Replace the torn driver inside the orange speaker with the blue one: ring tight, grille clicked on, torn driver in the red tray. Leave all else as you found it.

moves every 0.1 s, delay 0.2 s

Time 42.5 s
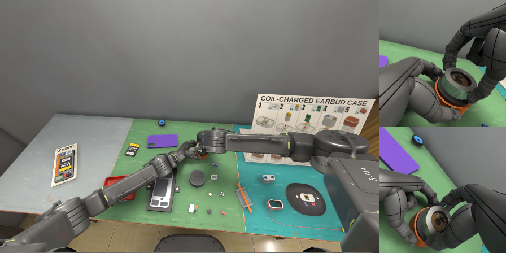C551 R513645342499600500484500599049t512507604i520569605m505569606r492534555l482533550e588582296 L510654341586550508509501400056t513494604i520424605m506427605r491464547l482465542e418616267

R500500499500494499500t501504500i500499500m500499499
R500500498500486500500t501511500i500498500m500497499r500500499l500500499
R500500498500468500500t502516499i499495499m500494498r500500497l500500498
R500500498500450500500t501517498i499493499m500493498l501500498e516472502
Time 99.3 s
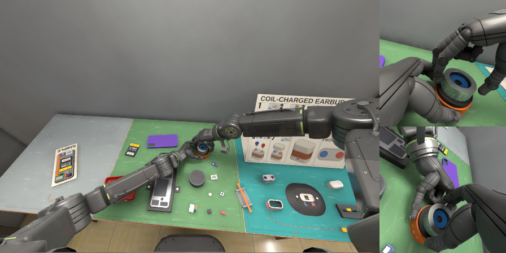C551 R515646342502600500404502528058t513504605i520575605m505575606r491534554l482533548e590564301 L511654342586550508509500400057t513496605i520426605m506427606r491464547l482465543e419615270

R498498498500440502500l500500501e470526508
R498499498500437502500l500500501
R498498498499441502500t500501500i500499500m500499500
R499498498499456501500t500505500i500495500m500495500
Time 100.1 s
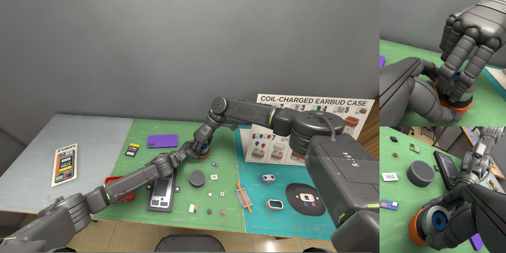C551 R515645341499600500423499436050t513507605i520571605m505571606r491534556l482533550e575574305 L511654341586550508509500400057t513496605i520426605m506427606r491464547l482465543e419615269

Rt499499500i500495500m500500499
R500500499501505499500t500505500i499499500m500498499
R501500500501512499500t500511499i499496499m500495498r500500498l500501498e510497498
R501500500500528499500t500517498i499494499m500492498l501500498
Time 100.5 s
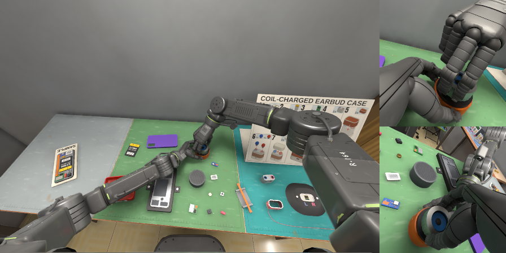C551 R515645341499600500425499434048t513507605i520567606m505569606r491534556l482533550e573575306 L511654342586550508509500400057t513496605i520426605m506427606r491464547l482465543e419615270

R501500500500547500500r500500497e538491488
R500499500500561500500t501516498i499492499m500491499l501501498
R501500500501568500500t501515498i499491499r500500498l501500498
R500499499501563501500r500500498e525464496
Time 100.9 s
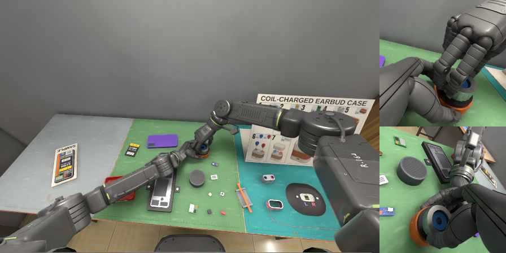C551 R515646341501600500408501462045t513510604i520568605m505569605r492534553l482533548e579573304 L511654342586550508509500400057t513496605i520426605m506427606r491464547l482465543e419615270

R500499499501552502500m500489498r500500498l500500498
R500499498500542503500e499460507
R500499497499535502500t500514498r500500498l500500498e504485500
R499500496499536501500
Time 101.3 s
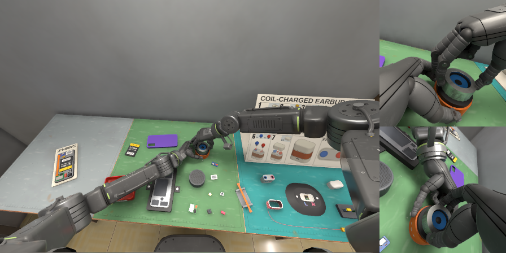C551 R515646342502600501405501532045t514511604i521569605m505569605r492534551l482533545e589561303 L511654342586550508509500400057t513496605i520426605m506427606r491464547l482465543e419615270

R500500497500547500500r500501498l500501498
R501500499501560500500
R502499501502570500500t505513498r500501498
R502499502503568500500e487545492
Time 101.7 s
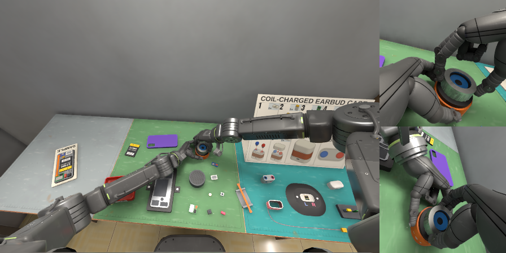C551 R514646340501600498423502564045t510511604i520568605m505570605r492534549l482534544e591564300 L511654341586550508509500400057t513496605i520426605m506427606r491464547l482465543e419615269

R502499501503549500500
hold
R501499500501511500500
Rt499514498m500490498r500501499l500501500
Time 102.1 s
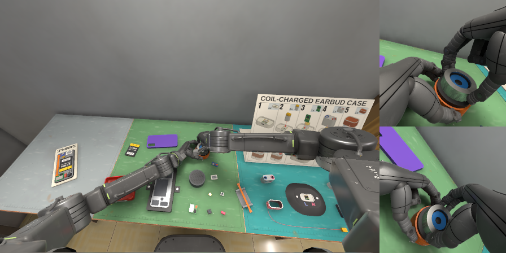C551 R515646341500600500480500598045t515511604i520568605m505569605r492535548l482534543e589580296 L512654341586550507509500400057t513496605i520426605m506427606r491464547l482465543e419615270

hold
Rt499513499m500492499
Rt500506500i499496500m500496500
Rt501500500i500501500m500501500r500499501l500499500
R500499499500499500500t500499500
R500499499500498500500t500498500i500502500m500502500 Lt504454487
R500499499500490500500t500498500i500502500m500502500
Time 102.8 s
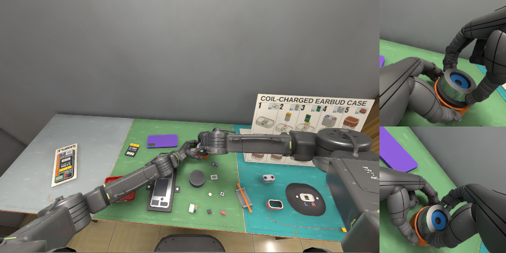C551 R515646341500600500483500599048t515509604i521570605m505570606r492535547l482535543e589580296 L511654341586550508509500400057t513496605i520426605m506427606r491464547l482465543e419615270

R500499499500479500500t500496500i500504500m500503500
R500500499500462500500t499496500i500504500m500504500r500500502l500500502e514479500
R500501499500446500500t498497500i499503500m500503500r500499505l500499502
R500499499500442500500t498498500m500501500l501499505
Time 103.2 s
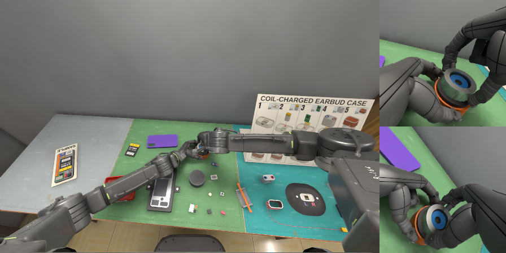C551 R515646341500600500470500595054t515506605i521573605m505573605r492534548l481534543e591578296 L511654342586550508509500400057t514496605i520426605m506427606r491464547l482465543e419615270

R500498500501448501500
R500497501501457501500r500500502
R501497502501463501500r500500502e482460518
R501498503501464500500l500500501
